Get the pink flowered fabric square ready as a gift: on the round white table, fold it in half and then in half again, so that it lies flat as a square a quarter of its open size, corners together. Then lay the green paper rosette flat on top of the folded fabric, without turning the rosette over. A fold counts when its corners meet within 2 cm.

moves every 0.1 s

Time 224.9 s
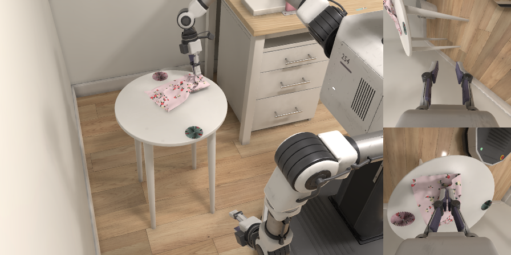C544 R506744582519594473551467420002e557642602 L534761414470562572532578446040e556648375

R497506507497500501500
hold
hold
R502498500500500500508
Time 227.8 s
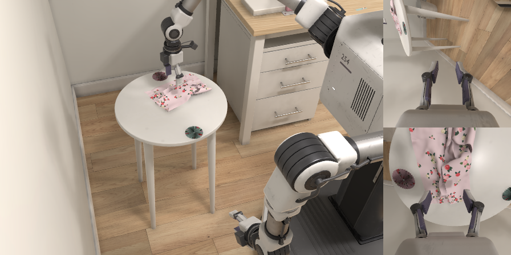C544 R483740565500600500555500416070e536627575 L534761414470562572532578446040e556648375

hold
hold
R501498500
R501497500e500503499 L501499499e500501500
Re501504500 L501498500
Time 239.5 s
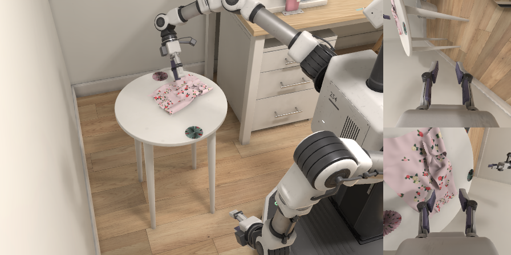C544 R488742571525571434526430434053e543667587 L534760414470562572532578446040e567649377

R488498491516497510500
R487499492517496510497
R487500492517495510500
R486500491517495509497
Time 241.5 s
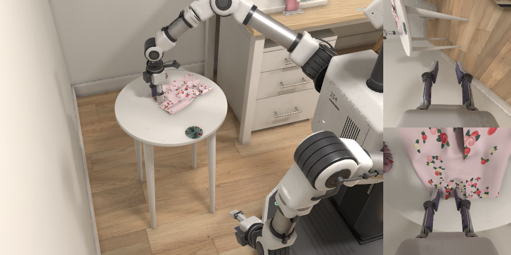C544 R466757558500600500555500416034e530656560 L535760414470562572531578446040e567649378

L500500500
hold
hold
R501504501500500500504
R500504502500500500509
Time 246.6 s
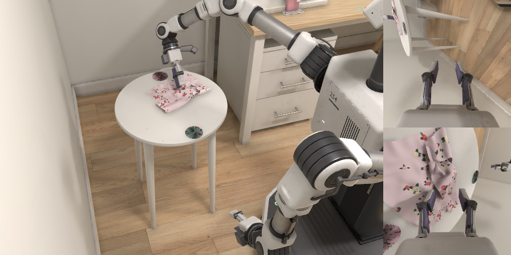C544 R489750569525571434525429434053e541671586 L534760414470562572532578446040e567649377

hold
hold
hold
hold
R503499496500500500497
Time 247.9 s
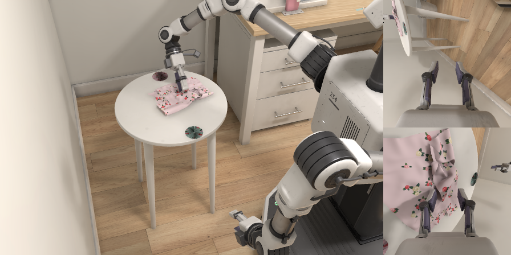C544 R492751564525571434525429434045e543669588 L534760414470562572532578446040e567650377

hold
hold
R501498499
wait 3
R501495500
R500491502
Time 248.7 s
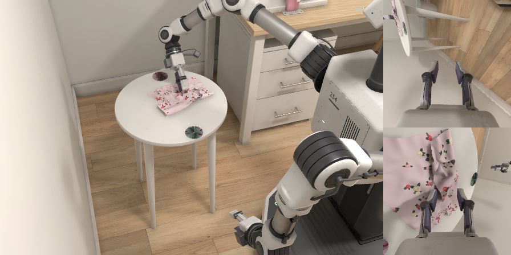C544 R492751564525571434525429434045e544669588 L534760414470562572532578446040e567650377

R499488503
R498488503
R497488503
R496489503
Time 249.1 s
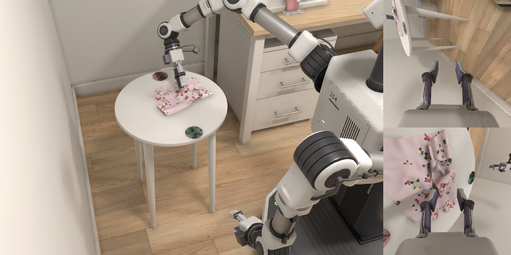C544 R491747565525571434525429434045e544668588 L534760414470562572532578446040e567650377

R498492501
hold
hold
hold
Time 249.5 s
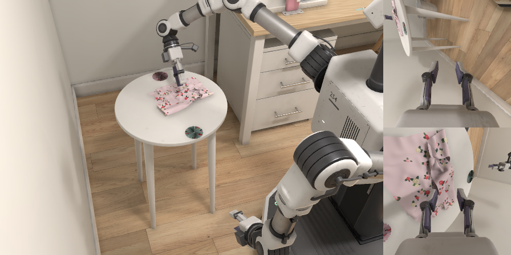C544 R490745566525571434525429434045e544667588 L534760414470562572532578446040e567650377

R501502499500493500496
R502506498500487500495
R503509496500487500500
R504508496500492500500
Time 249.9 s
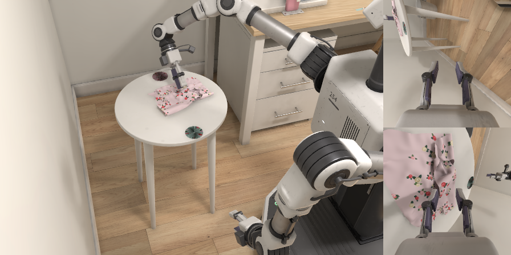C544 R490748565534570438534429438040e539669583 L534761414471562572532578446040e567649377

R505506496
R505504495
hold
R502500498
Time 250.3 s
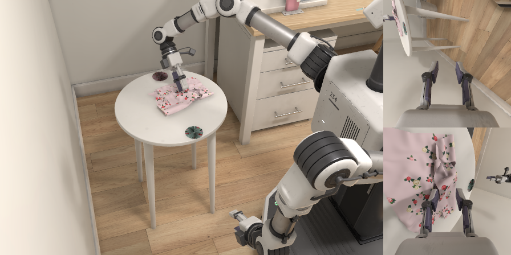C544 R492750564535570438535429439040e538669582 L534760414470562572532578446040e567649377

hold
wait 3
R502501498
R503503496
R504504495
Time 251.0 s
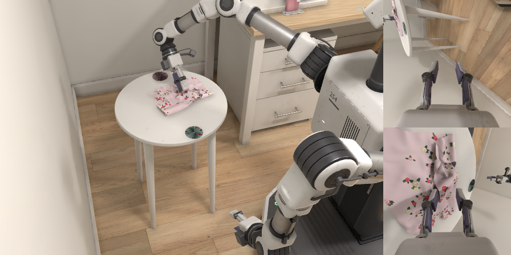C544 R492751563535570438535429439040e538669582 L534760414470562572532578446040e567649377

R504503495
hold
hold
hold
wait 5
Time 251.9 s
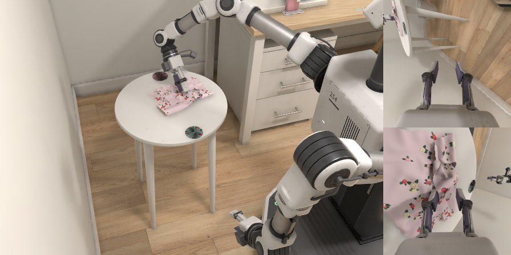C544 R493752562535570438535429439040e538669582 L534760414470562572532578446040e567649377

R500500501500500501492
R500501502500500501485
R500501502
R500501502500500500491
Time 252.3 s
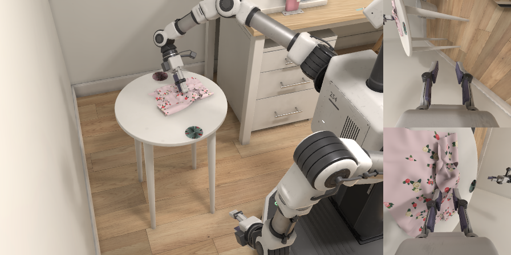C544 R492753563535571438535429439025e538670582 L534760414470562572532578446040e567649377

R499502502
R499502502501500500494
R500502502
R500501502500500500496
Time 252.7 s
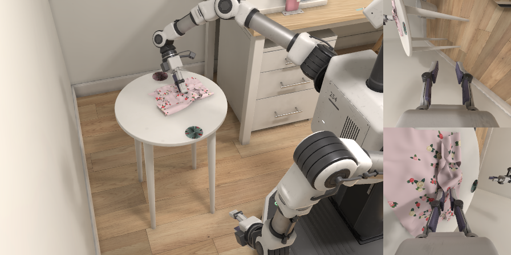C544 R492754564535571439535429439008e537671581 L534760414470562572532578446040e567649377

R500502502
R500502502500500500495
R500502501
R501501501
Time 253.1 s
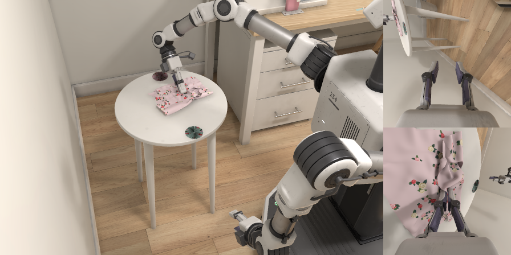C544 R491755564535571438535429439001e536672581 L534760414470562572532578446040e567649377

hold
R501499500
hold
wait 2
R502494499
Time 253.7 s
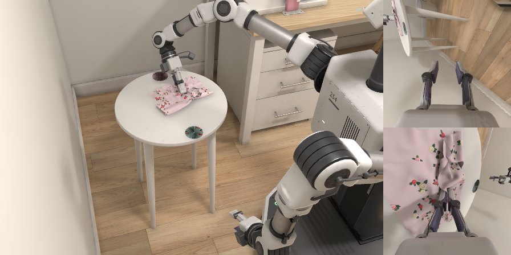C544 R491755565535571438535429439001e535673580 L534760414470562572532578446040e567649377

R502489499
R502485498
R502484498
R502483499
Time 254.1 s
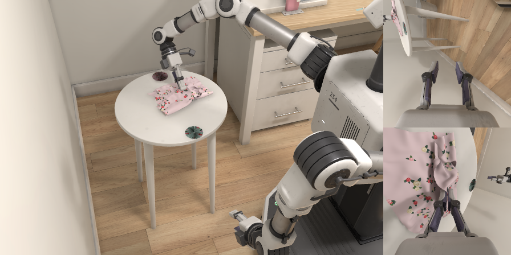C544 R491750564535571439535429439001e537670582 L534760414470562572532578446040e567649377

R501483500501500501500
R500482501503500502500
R499482503504500502500
R498482505504499502500
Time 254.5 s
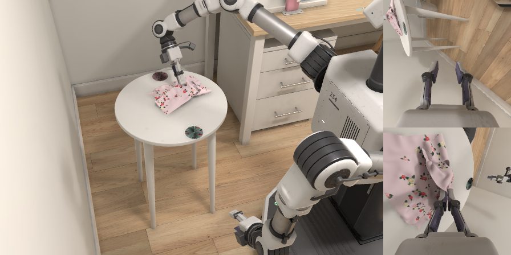C544 R491743565533574441537433436001e541666584 L534760414470562572532578446040e567650377

R497484507503499501500
R495485508503500501500
R495487508502500501500
R497492505
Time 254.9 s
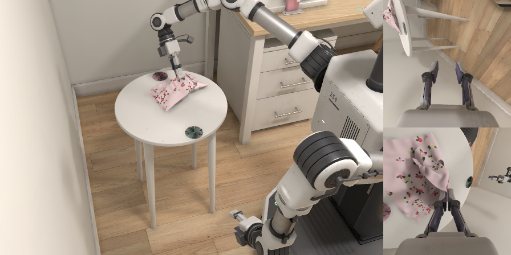C544 R488738568532576444538435434001e541664583 L534760414470562572532578446040e567650377

R500496502501500501500
hold
hold
R501499499
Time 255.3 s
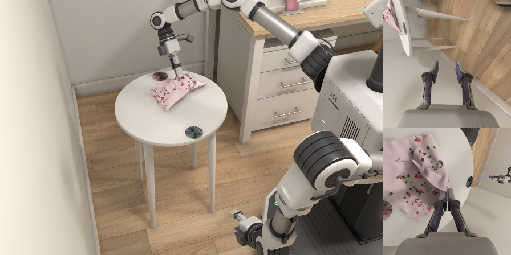C544 R488738569532577444538436434001e541663584 L534760414470562572532578446040e567649377

hold
hold
hold
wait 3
R502498499
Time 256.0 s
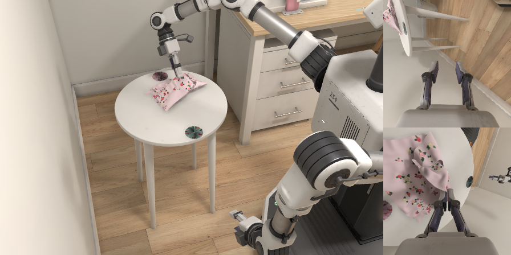C544 R488738569532577444538436434001e541663583 L534760414470562572532578446040e567649377

R503494496503500502500
R505489493506500504500
R507485490508500505500
R509485488510500506500
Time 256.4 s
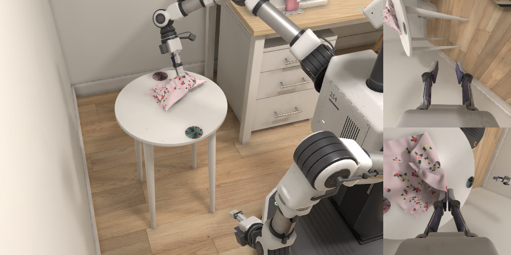C544 R490734566528582451541443429001e546658586 L534760414470562572531578446040e567650377

R509486486511500506500
R510487485513500507500
R511489484514500508500
R511491482514500508500
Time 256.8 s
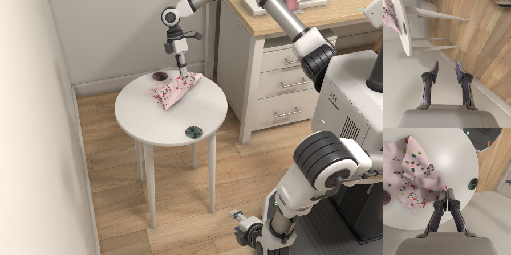C544 R493730560519592467546462420001e555651589 L534760414471562572532578446040e567650377

R511493481513500508500
R510495481512500508500
R510497482512500507500
R511498481511500507500
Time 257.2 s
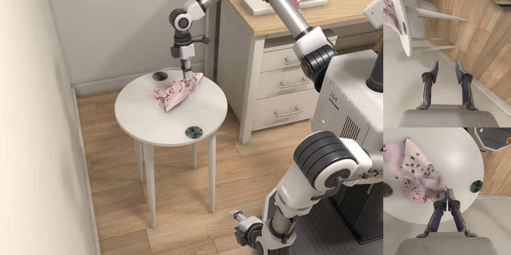C544 R497729553510598483549481415001e559643587 L534760414471562572532578446040e567650378

R511499481509500506500
R510500483507500505500
R507500490505500502500
R504499496502500501500
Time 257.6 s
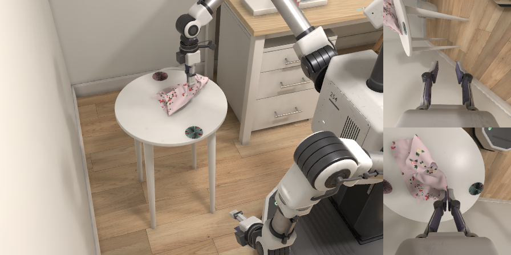C544 R500729547504600493550491414001e560637582 L534760414470562572532578446040e567649378

R501499499
hold
hold
hold
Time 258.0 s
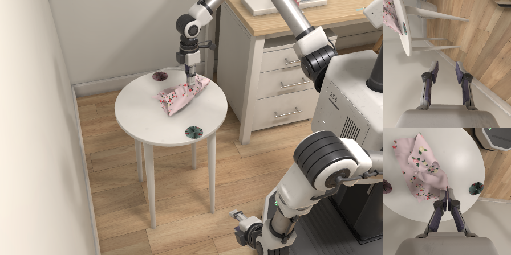C544 R500729547504600492550491414001e560637582 L534760414470562572532578446040e567649378

hold
hold
hold
R502499499501500500500
R504501494504500502500
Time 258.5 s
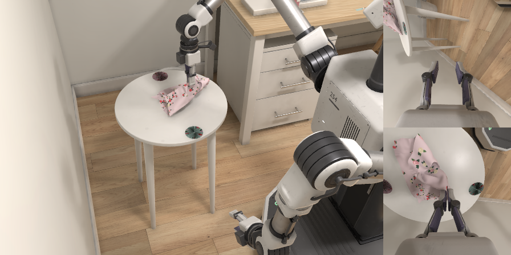C544 R500729547504600493550492414001e560637582 L534760414470562572532578446040e567649378

R507504488508500505500
R509506484511500507500
R510508483513500508500
R509510483513500508500
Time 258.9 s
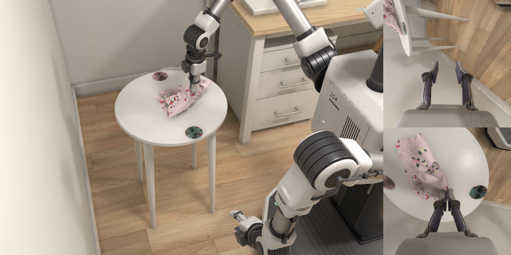C544 R503733541495599509549510414001e558630572 L534760414470562572532578446040e567649378

R509511484513500508500
R508513485512500507500
R508515486511500507500
R507517487511500507500
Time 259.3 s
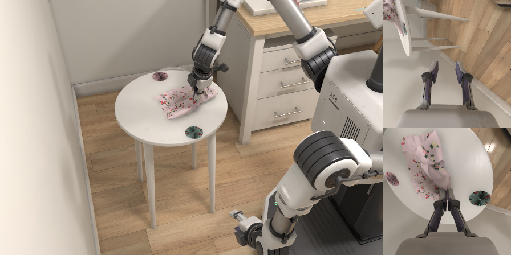C544 R506739535486596525547529417001e552623552 L534761414470563572532578446040e567649378

R507517488512500507500
R506518488512500507500
R506518489512500507500
R505518491511500507500
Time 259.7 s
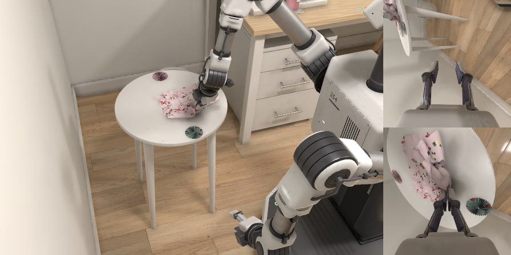C544 R508746530477588541544547424001e545624527 L534761414470563572532578446040e567649378

R505517494510499507500
R503516496508500506500
R503515497507500505500
R502513498506500503500
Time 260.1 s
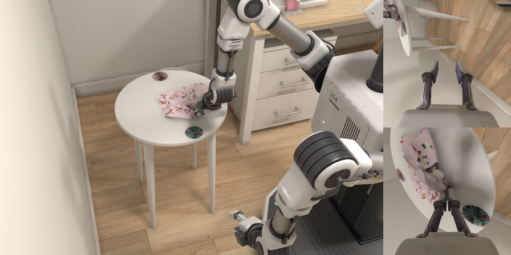C544 R509753529470581551541559430001e540631509 L534760414470562572532578446040e567649378

R502511498504500503500
R501506499502500502500
hold
hold
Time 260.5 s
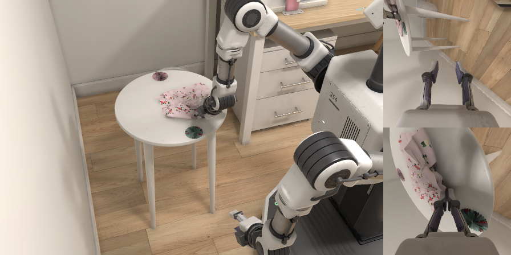C544 R509755528469579553539561431001e539634503 L534760414470562572532578446040e567649378

hold
hold
R501500501
R500500502
hold
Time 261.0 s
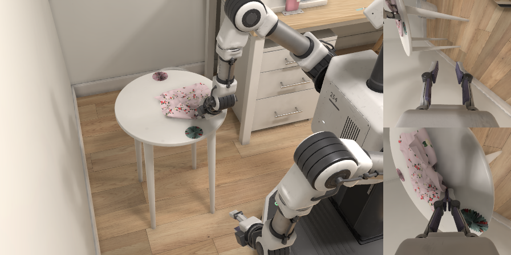C544 R509755528469579553539561431001e538635504 L534761414470562572532578446040e567649378

hold
hold
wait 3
R501498500501500500510
R501497500501500500520
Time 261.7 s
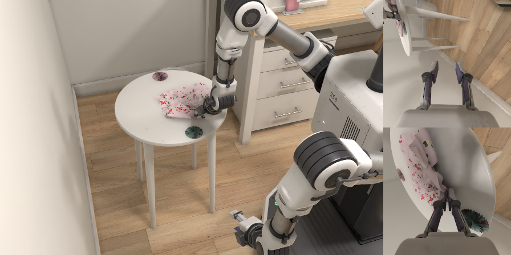C544 R509755529469579553539561432003e538635504 L534761414470562572532578446040e567649378

R501496500
R501495500500500500504
R503493497
R504490493500500500503
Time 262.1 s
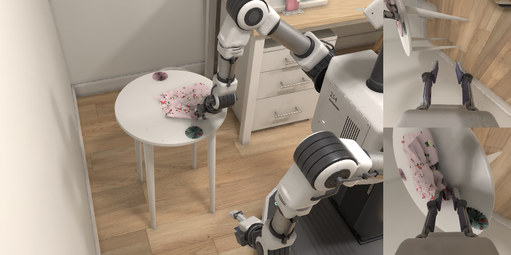C544 R509754528469579553540562432023e540633503 L534761414470562572532578446040e567649378

R506486491
R506484493499500500500
R505480500497500499500
R503477508494500497504
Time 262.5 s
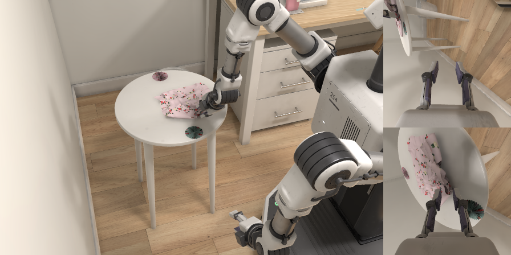C544 R511746526470580552540560431029e546628500 L534761413470562572531578446040e567649378

R501477517491500494500
R499478522489499492500
R498480526487499491500
R498481527485499491504
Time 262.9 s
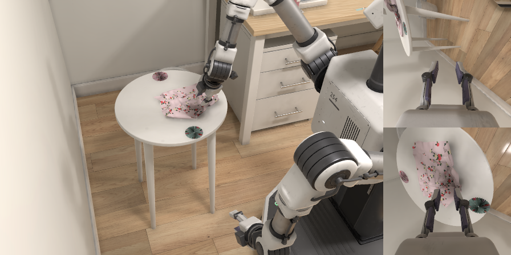C544 R511738535478590537547543423033e551619533 L534761414470562573531578446040e567650377

R499484528485499491500
R499487529485499491503
R499490529486499490500
R499491529486499490500
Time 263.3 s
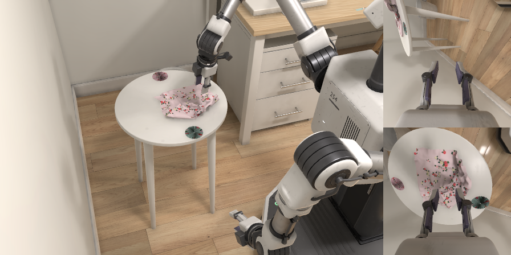C544 R510733546490598516552519417037e561630575 L535760414470562572531578446040e567650377

R499493528486499490500
R500495526486499491503
R500497517491499494500
R501498508
